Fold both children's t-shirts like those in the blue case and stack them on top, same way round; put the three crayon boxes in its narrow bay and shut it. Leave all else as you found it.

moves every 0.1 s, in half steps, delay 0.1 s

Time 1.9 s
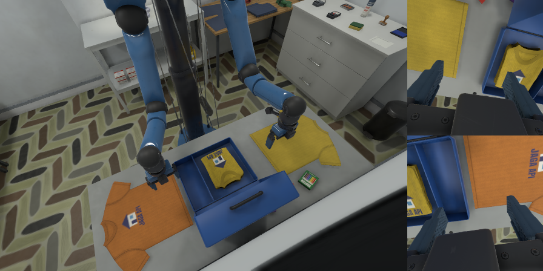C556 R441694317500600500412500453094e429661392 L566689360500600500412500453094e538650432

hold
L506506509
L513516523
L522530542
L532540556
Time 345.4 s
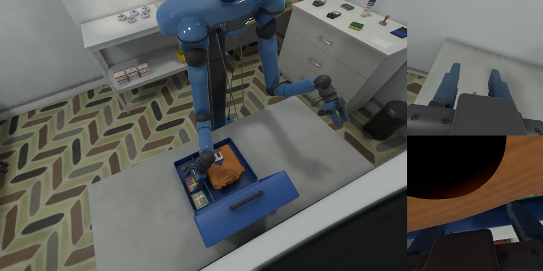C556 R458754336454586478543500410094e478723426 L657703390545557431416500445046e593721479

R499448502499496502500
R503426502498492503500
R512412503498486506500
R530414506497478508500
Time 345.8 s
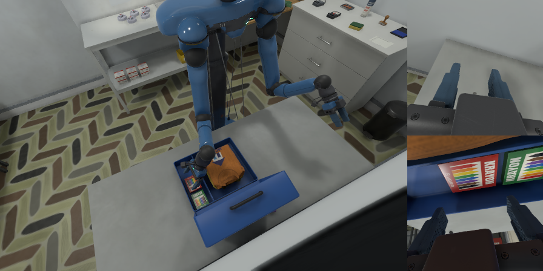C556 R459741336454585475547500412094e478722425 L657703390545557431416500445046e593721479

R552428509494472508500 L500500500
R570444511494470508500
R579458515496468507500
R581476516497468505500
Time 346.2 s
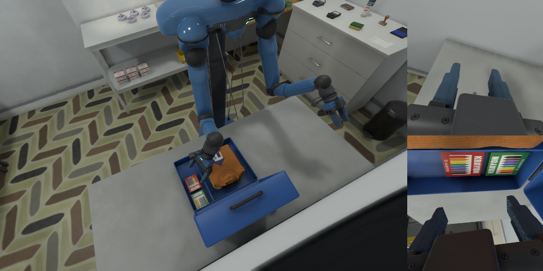C556 R471726338456581462565500424094e482722425 L657703390545557432416500445046e593721479

R581490516498468503500
R584496518497466501500
R586498522498466499500
R588498523500468500500
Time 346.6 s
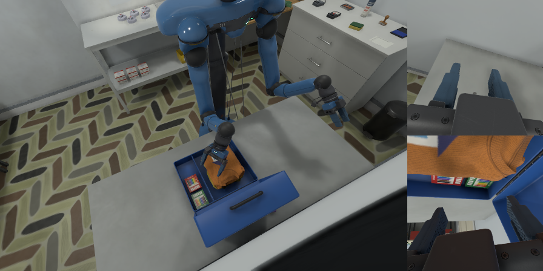C556 R490724343466579450582500443094e486724431 L657703390545557432416500445046e593721479

R589498522500468500500
R592498521500466500500
R595498521500466500500
R595498521498466499500
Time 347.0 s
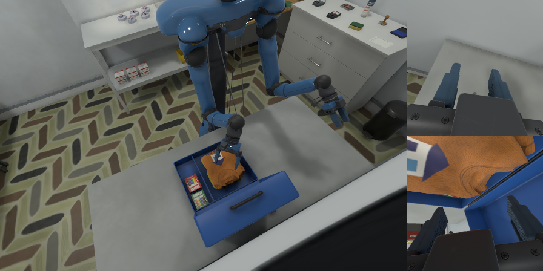C556 R510723348479579443594500466094e489725436 L657703390545557432416500445046e593721479

R594500518500468500500
R598504516503472499500
R602508514506476499500
R603512512506478499500
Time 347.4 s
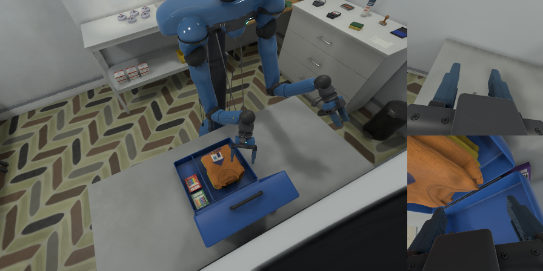C556 R532724352492580440599501488094e493724437 L657703390545557432416500445046e593721479

R603518509506480499500
R603522505506482499500
R602524499506480499500
R597530489507478497500
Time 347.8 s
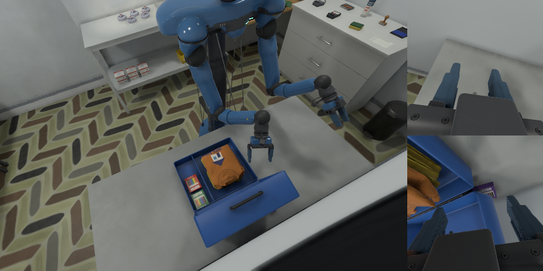C556 R555728354501582443600501503094e502721434 L657703390545557432416500445046e593721479

R592536475508476498500
R572544455507478500500
R554548435506482502500
R538552422505488503500
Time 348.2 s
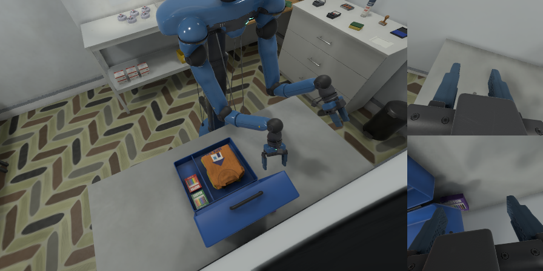C556 R573737347509585448598501519094e510716428 L657703390545557431416500445046e593721479

R527554417504492505500
R518554416504492505500
R510552417505494503500
R503542432503496502500
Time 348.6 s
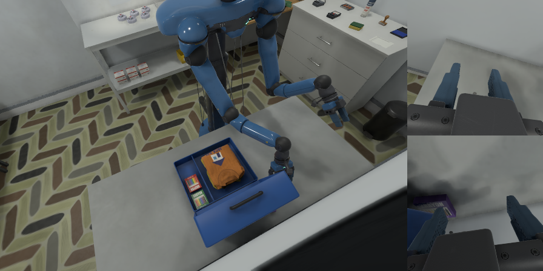C556 R579749329509588452597504526094e518706416 L657703390545557432416500445046e593721479

R498528450502496501500
R496514471
hold
hold
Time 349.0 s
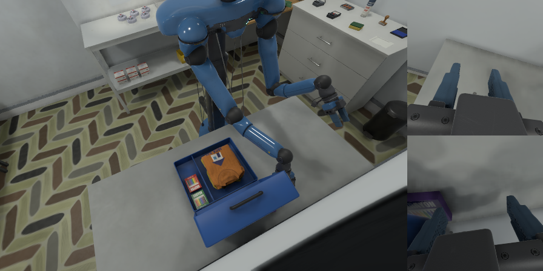C556 R580755320509588454596505528094e521697407 L657703390545557432416500445046e593721479

hold
hold
R497502498
R495504494499500502500
R493506493
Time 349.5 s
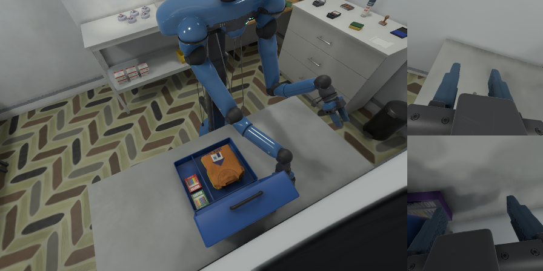C556 R580755320509588454596505528094e521697407 L657703390545557431416500445046e593721479

R493506493
R493506493
R493504493
R493504493
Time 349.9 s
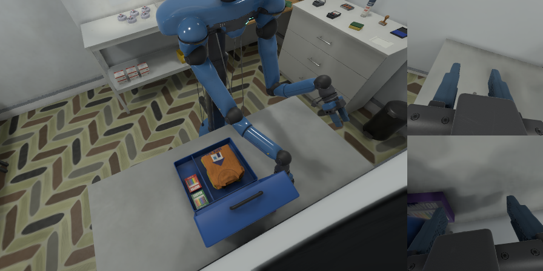C556 R578756318508588454596505528094e521696406 L657703390545557431416500445046e593721479

R496506495
R500498500
R497496501
hold
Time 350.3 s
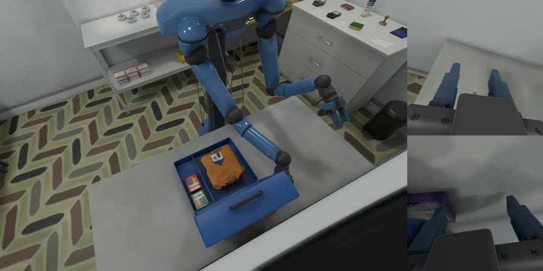C556 R578757318508588453596506528094e521696405 L657703391545557431416500445046e593721479

hold
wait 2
R498502499
R497506498500502500500
R497508498
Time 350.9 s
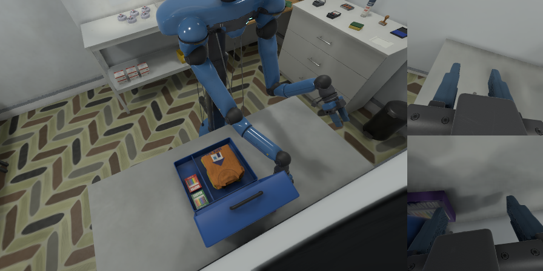C556 R578757318509588453596506528094e521696405 L657703390545557431416500445046e593721479

R497510498
R496510499
R496510499501500498500
R496510499
